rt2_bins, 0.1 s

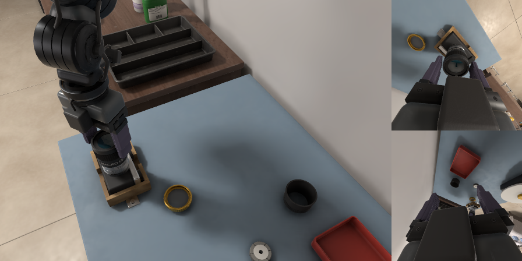R 529 -171 217, 7 53 -85, -78 -50 -37, 94. L 215 270 120, 0 0 -100, -60 80 0, 68. Base. Camera 212 -117 552, 28 59 -76, 89 -45 -1

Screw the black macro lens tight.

0 128 128 128 128 128 128 0 128 128 128 128 128 171 72 128 128 128
